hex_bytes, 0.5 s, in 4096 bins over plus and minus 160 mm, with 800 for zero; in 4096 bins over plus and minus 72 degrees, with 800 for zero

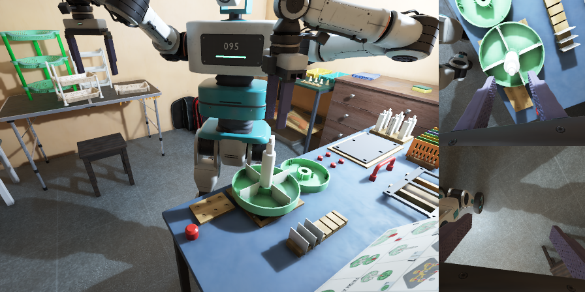R -446 176 851, 0 100 0, -98 0 20, 128. L 147 238 550, 0 100 0, 26 0 -96, 52. Base. Camera 517, 0 50 86, 100 0 0

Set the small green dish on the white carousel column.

8167F87FA80080080000080F7FE7FC80080080097180080094B
